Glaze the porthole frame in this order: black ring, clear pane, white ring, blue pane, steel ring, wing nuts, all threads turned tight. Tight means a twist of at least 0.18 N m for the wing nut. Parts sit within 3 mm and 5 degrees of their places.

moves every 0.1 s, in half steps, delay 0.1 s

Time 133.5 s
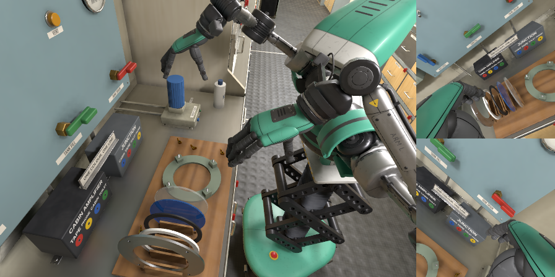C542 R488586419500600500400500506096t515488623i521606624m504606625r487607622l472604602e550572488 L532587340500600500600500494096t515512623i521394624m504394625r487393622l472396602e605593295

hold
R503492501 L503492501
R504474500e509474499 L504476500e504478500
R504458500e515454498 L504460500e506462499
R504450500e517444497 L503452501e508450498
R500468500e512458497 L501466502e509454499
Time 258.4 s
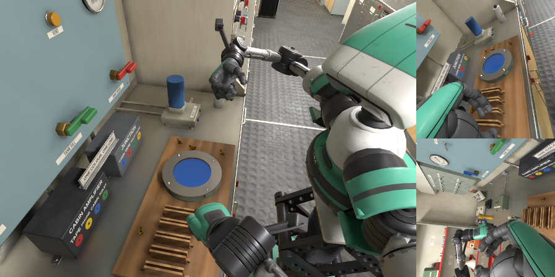C542 R522572383540479411422545455020t515529625i524564625m506564626r490541566l478539559e584604488 L511622312501600500535500406025t515473624i523433626m506432625r490460566l478461559e578595237

R400478558416520396500e508530498
R387504573417522389500
R386534583416522380500
R394570588414520374500
R411604584414518370500
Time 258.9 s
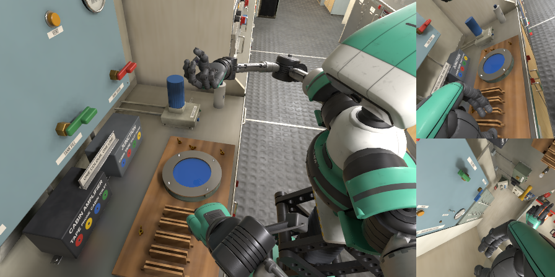C542 R492564401464417458465554423020t515529625i524564625m506564626r490541566l478539559e586612487 L511622312501600500535500406025t515473624i523433626m506432625r490460566l478461559e578595237

R437634573415518367500
R469656556418516368500e528530500
R502668538421516370500e527532498
R533666524427518376500e529526499
R557648517436522382500e529512501
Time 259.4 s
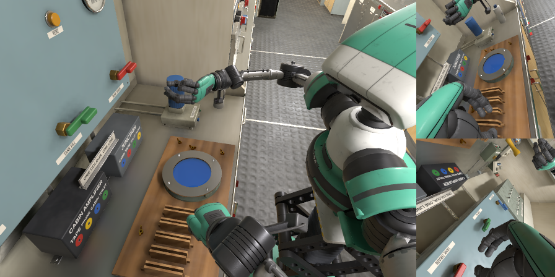C542 R477601419400494507492508401020t515529625i524564625m506564626r490541566l478539559e592619487 L511622312501600500535500406025t515473624i523433626m506432625r490460566l478461559e578595237

R575626516444526389500e527504502
R583602518452528398500e525500503
R585580517462530411500e524496504
R584562515470530420500e519494505
R580546512476530430500e515494502
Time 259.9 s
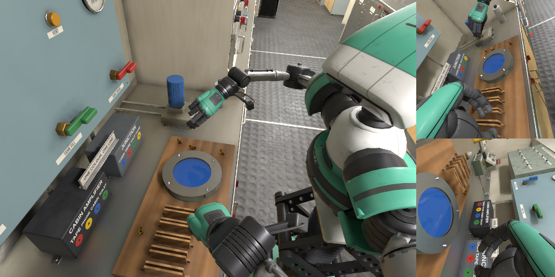C542 R496635423440580507463480409020t515529625i524564625m506564626r490541566l478539559e600620488 L511622312501600500535500406025t515473624i523433626m506432625r490460566l478461559e578595237

R573534512482528439500e514494503
R565524510488524449500e510494501
R554516507491518459500e504496500
R543510505494514466500e503494501
R531508505496512474500e504498502
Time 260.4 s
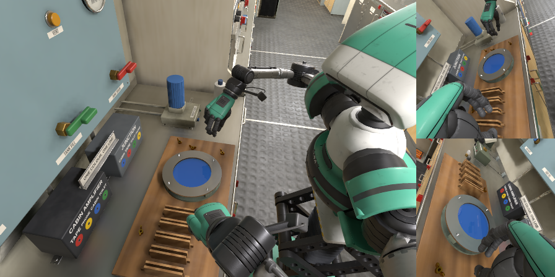C542 R514644425485599502438492422020t515529625i524564625m506564626r490541566l478539559e604618489 L511622312501600500535500406025t515473624i523433626m506432625r490460566l478461559e578595237

R518504503498508485500
R508500502
hold
hold
R500500500
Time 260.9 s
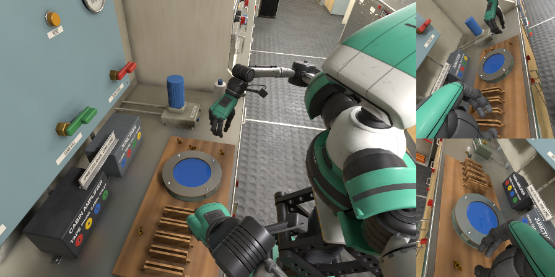C542 R521646426500600500432500427020t515529625i524564625m506564626r490541566l478539559e604618489 L511622312501600500535500406025t515473624i523433626m506432625r490460566l478461559e578595237

hold
Rt500499500i500501500
Rt499493501i499509502m499494495
Rt499479502i497524502m499482480
Rt500467500i494533500m499481464
Rt501467497i495530496m499487462
Rm501497472
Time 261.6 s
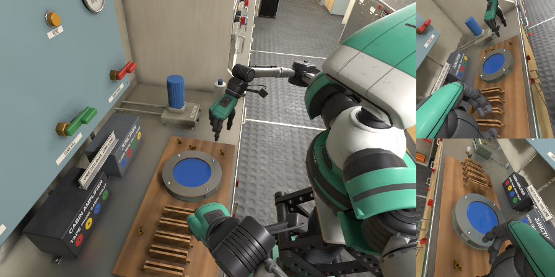C542 R521646426500600500432500427051t514503626i520594627m504544596r490541566l478539559e604618489 L511622312501600500535500406025t515473624i523433626m506432625r490460566l478461559e578595237

Ri498507498m501499489
Ri497505498m501500495
Rm500500497
Rt500503501i498496501
R500502500t500512502i500489502
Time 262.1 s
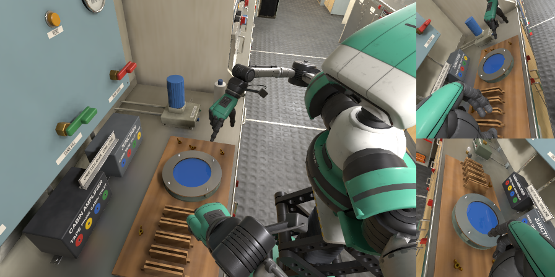C542 R521646426500600500432499427071t515488623i515605624m506543575r490541566l478539559e604618489 L511622312501600500535500406025t515473624i523433626m506432625r490460566l478461559e578595237

R500506500500504500500t500516501i500484501
R500510500500506500500t500513500i500487500
R500510500500508500500t500510500i500490500
R500512500500510500500t500511500i500489500
R500514500500510500500t500514500i500488500
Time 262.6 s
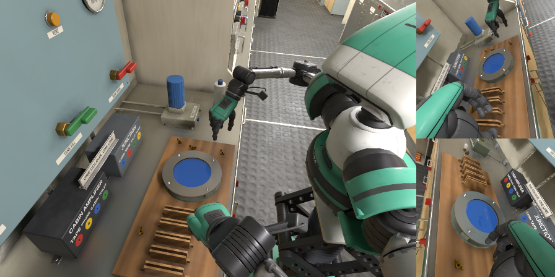C542 R521648426500600499429500430042t515507625i515585626m506543575r490541566l478539559e605617489 L511622312501600500535500406025t515473624i523433626m506432625r490460566l478461559e578595237

R501518502500510500500t500511500i500489500
R501518502500508500500t500509500i500488500
R500520500500508500500t500508500i500489500
R500520500500508500500t500509500i500494500
R500522500500508500500t500501499i500497499
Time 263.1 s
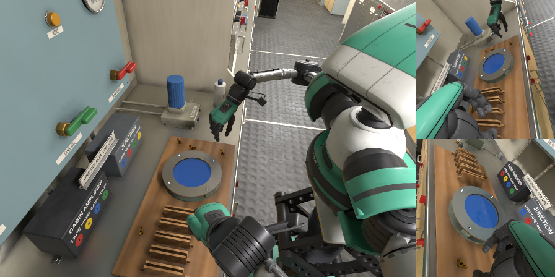C542 R521653426500600499423500436017t515524625i515567626m506543574r490541566l478539559e607616490 L511622312501600500535500406025t515473624i523433626m506432625r490460566l478461559e578595237

R500520500t501513497i502484496m500500498r500500499l500500499
R500518500500504500500t500503500i500498500m500501500r500499500l501500500
R500516500t501510498i501492498m500500499r500500499
R500516500t499497501i498507501m500500501r500500501
R500516500500502500500i499505501
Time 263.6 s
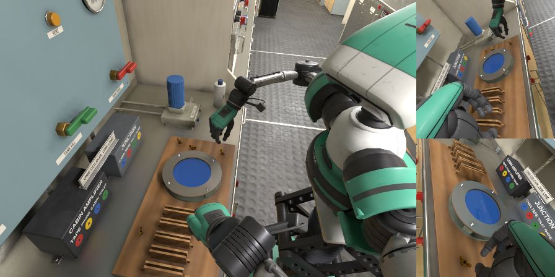C542 R521657426500600499421500439002t516534623i517558624m506543574r490540565l479539559e608617489 L511622312501600500535500406025t515473624i523433626m506432625r490460566l478461559e578595237

R500514500
R502514499
R500512500
R500512500
R500512500
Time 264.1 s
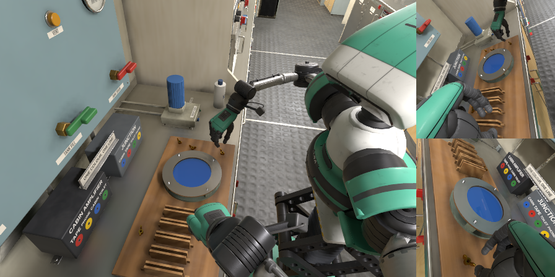C542 R521661426500600499420500439009t515529624i516564625m506543574r490540566l479539559e609618489 L511622312501600500535500406025t515473624i523433626m506432625r490460566l478461559e578595237

R501512502
hold
R500502500
hold
hold
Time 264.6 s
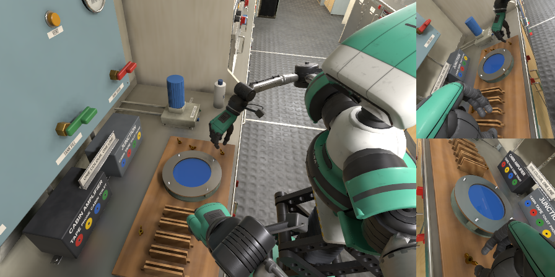C542 R521663426500600499420500440009t515529624i516564625m506543574r490540566l479539559e609619489 L511622312501600500535500406025t515473624i523433626m506432625r490460566l478461559e578595237

hold
R500512500
R498528501
R500534500
R500530500
R501518502
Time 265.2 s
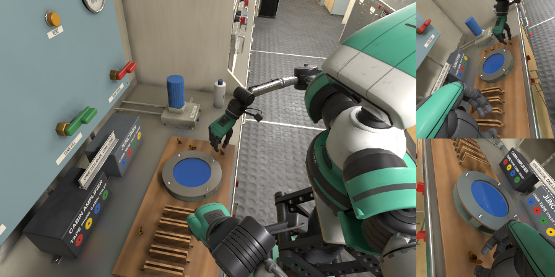C542 R520668426500600499420500440009t515529624i516564625m506543574r490540566l479539559e609621488 L511622312501600500535500406025t515473624i523433626m506432625r490460566l478461559e578595237

hold
R500500500
hold
hold
Rt500505500i500496500
hold
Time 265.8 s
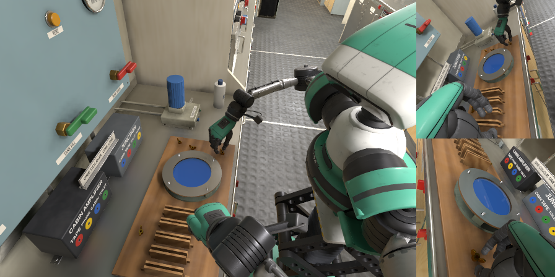C542 R520670426500600499420500440009t515529624i516564625m506543574r490540566l479539559e610622488 L511622312501600500535500406025t515473624i523433626m506432625r490460566l478461559e578595237

Ri500496500
Rt500504500i500496500
Ri500496500
Rt500504500i500495500
Rt500504500i501495500
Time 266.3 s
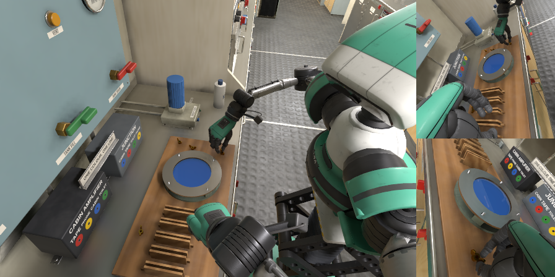C542 R520670426500600499420500440000t515536624i516557625m506543574r490540566l479539559e610622488 L511622312501600500535500406025t515473624i523433626m506432625r490460566l478461559e578595237

Rt500504500i501495500
Rt500504500
Rt500503499i500496498r500500499
Rt501507497i501492496m500500497r500500497l500500498
Rt501509496i501490496
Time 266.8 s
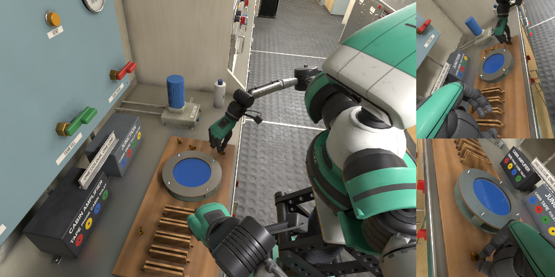C542 R520670426500600499420500440000t515539625i517554626m506543574r490540566l479539559e610622488 L511622312501600500535500406025t515473624i523433626m506432625r490460566l478461559e578595237

Rm500500497r500500497l501500497
Rt501509497m500500497r500500497
Rt501506498i501494498m500500497r500500497l501500498
Rt501503499i501496499m500500497r500500497l500500498
Rm500500497r500501498
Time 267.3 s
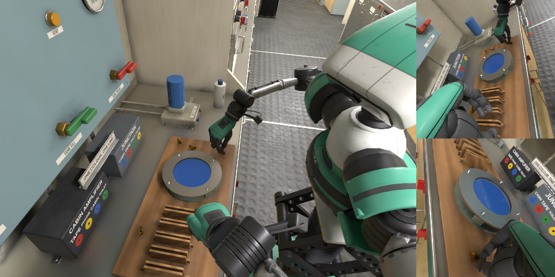C542 R520670426500600499420500440000t515539624i516553625m506543569r490540561l479539556e610622488 L511622312501600500535500406025t515473624i523433626m506432625r490460566l478461559e578595237

Rl500501499
R500496500l500501500
R500492500
R500476500m500500501
R500452500
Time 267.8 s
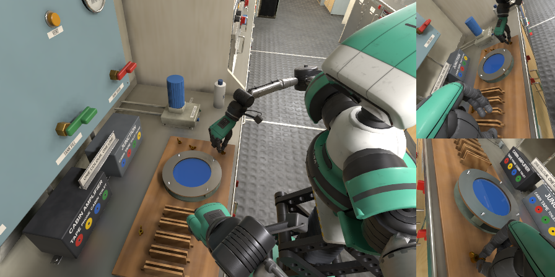C542 R520670426500600499420500440000t515539624i517553626m506543567r490541560l479540554e609621488 L511622312501600500535500406025t515473624i523433626m506432625r490460566l478461559e578595237

R494430490
R481420469497500502500
R466438444495502503500
R451472422493502504500
R453506423493500504500t501505499
